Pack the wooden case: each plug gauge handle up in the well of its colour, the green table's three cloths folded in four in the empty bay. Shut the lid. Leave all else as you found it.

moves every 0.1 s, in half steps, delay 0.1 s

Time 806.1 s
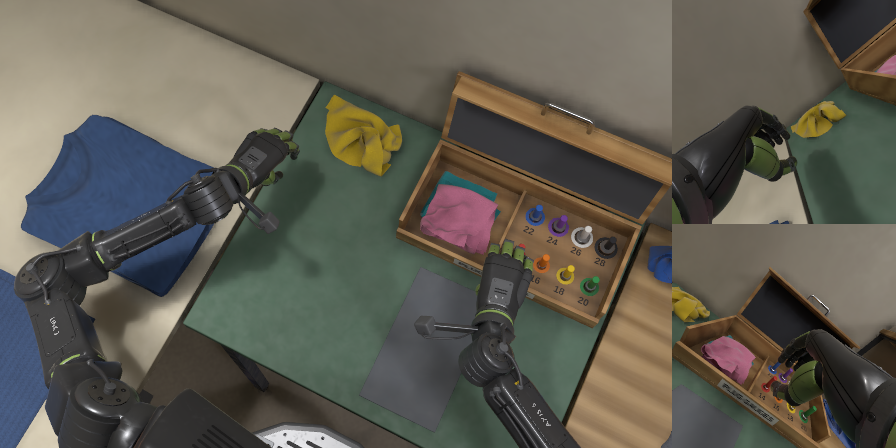C569 R546841356513588545526453584031t515524624i521570625m504570625r487570622l473573610e573812246 L458846407521593529449536421028t515475624i521431625m504432625r488431622l472429609e365823343

L548512511495470503500
L547516512495470503500
L545518513493470505500
L545520516493470505500
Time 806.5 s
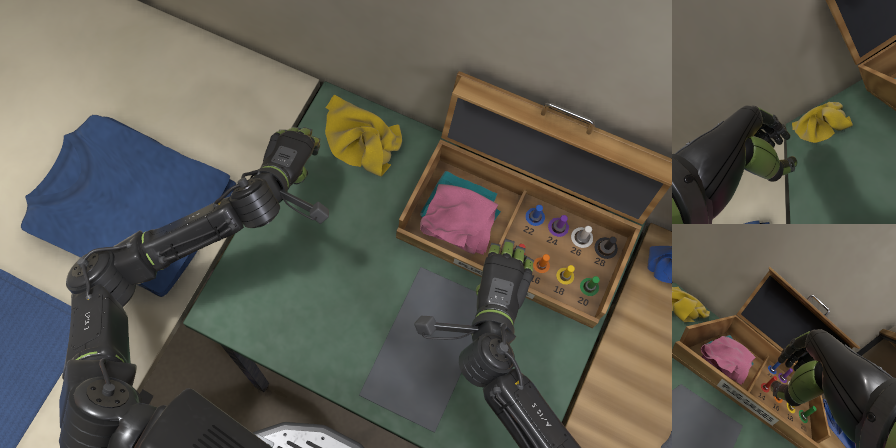C569 R546841355513588545526453584031t515524624i521570625m504570625r487570622l473573610e573812246 L469849409512595529468531411028t515475624i521431625m504432625r488431622l472429609e384830347

L543524517495468503500
L540526519494470502500
L541526521494472502500
L538526520494472502500
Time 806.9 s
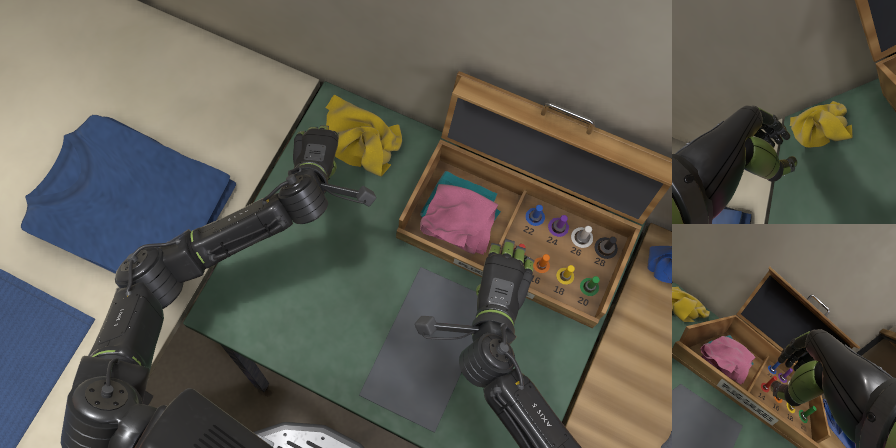C569 R546841355513588545526453584031t515524624i521570625m504570625r487570622l473573610e573812246 L478854414503597526489526404028t515475624i521431625m504432625r488431622l472429609e403831348

L533524516494476502500
L523516513496482501500
L516510509497488499500
L505504504499494498500
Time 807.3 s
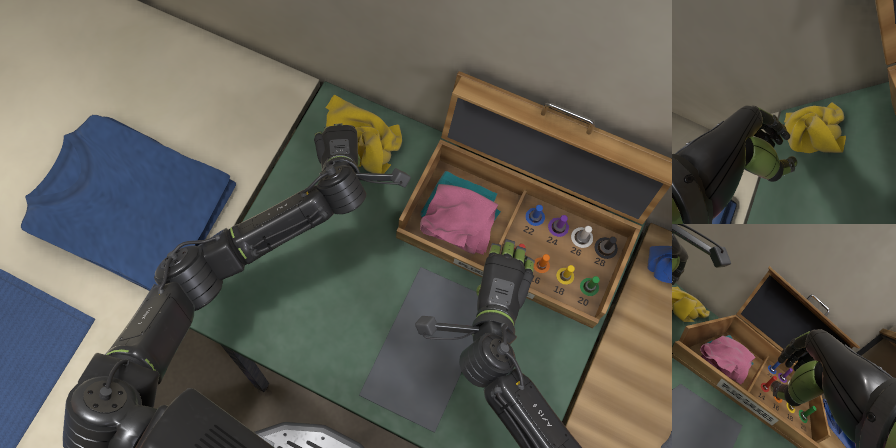C569 R546841355513588545526453584031t515524624i521570625m504570625r487570622l473573610e573812246 L486859418498598521506521402028t515475624i521431625m504432625r488431622l472429609e419829347

L500500500
L497498499
hold
hold
hold
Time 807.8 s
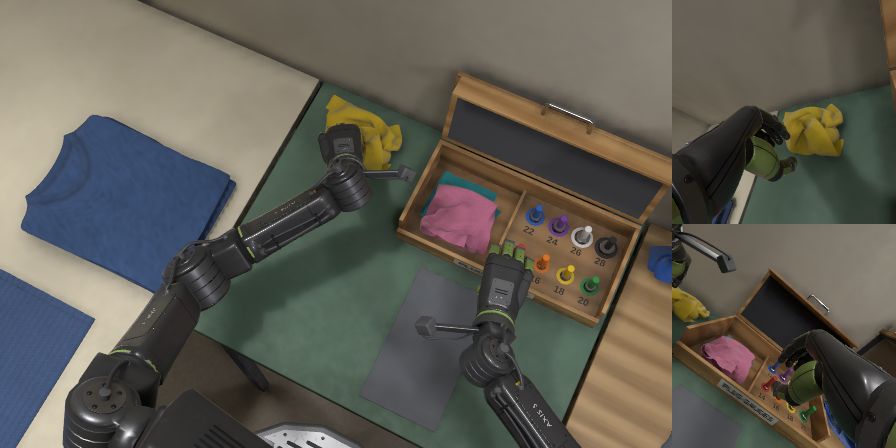C569 R546841355513588545526453584031t515524624i521570625m504570625r487570622l473573610e573812246 L487860419498598521509521403028t515475624i521431625m504432625r488431622l472429609e421828347

hold
L494498499
hold
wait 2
L498502504497498499500r500499500
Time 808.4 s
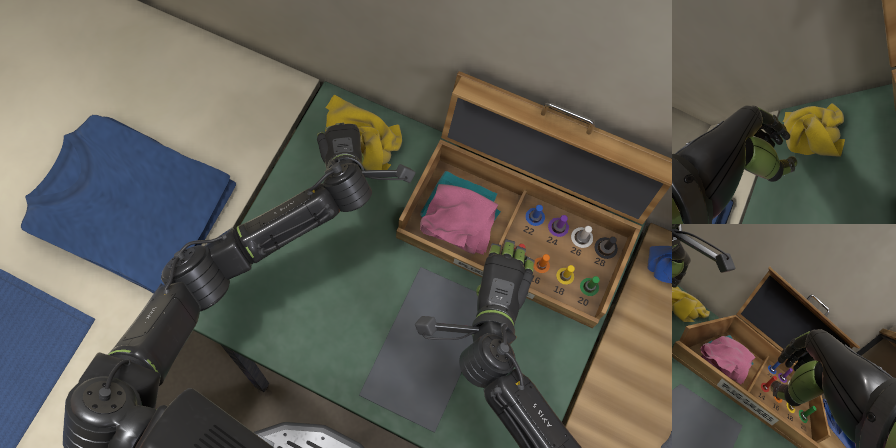C569 R546841355513588545526453584031t515524624i521570625m504570625r487570622l473573610e573812246 L486860419498598521509521403028t515475624i521431625m504432625r488431622l472429609e421828347

L498506511494498499500
L498510518492498498500
L497516521489498498500
L499518523489496498500
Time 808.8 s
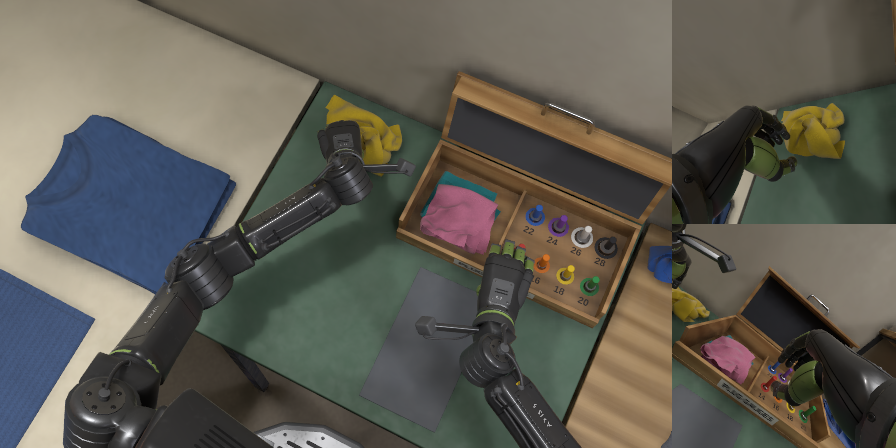C569 R546841355513588545526453584031t515524624i521570625m504570625r487570622l473573610e573812246 L486862421498599517510517402028t515475624i521431625m504432625r488431622l472429609e423826348

L500518522491496497500
L498520518492498498500
L499522516492498498500
L500524510492498498500
